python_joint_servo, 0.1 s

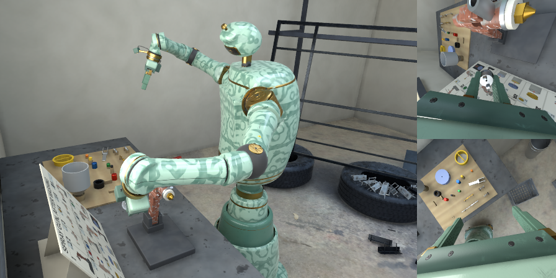R joints 117 64 -85 115 131 -116 91, 468 -302 355, 35 0 -94, -1 -100 0, 110. L joints 64 68 -44 62 -103 112 -28, 506 481 206, 20 -63 -75, -22 72 -66, 26. Torso joints 337. Base. Camera 442 1262 708, -17 -91 -37, -98 17 4
right.servo_j([2.047, 1.118, -1.479, 2.012, 2.288, -2.032, 1.584])
right.gripper.move(0.110)
left.servo_j([1.117, 1.180, -0.777, 1.075, -1.801, 1.949, -0.492])
left.gripper.move(0.026)
torso.move(0.337)
base.move(0.000, 0.000, 0.000)

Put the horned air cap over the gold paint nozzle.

right.servo_j([2.041, 1.127, -1.476, 2.010, 2.283, -2.027, 1.571])
left.servo_j([1.107, 1.185, -0.768, 1.098, -1.796, 1.935, -0.464])
left.gripper.move(0.000)
base.move(-0.004, 0.014, 0.039)
